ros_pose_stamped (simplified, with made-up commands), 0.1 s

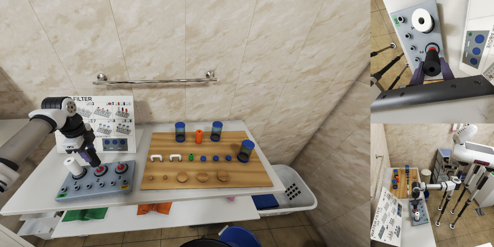R 463 516 968, -1 0 -100, 88 47 -1, 36. Base. Head 20 39. Camera 250 29 1428, 73 27 -63, 34 -94 0
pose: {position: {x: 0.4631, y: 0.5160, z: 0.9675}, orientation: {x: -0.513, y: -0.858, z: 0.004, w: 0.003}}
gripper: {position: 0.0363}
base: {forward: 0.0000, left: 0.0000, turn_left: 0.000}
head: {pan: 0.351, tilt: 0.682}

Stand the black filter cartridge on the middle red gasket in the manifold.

pose: {position: {x: 0.4635, y: 0.5151, z: 0.9655}, orientation: {x: -0.513, y: -0.858, z: 0.004, w: 0.003}}
gripper: {position: 0.0284}
base: {forward: -0.0002, left: 0.0001, turn_left: 0.000}
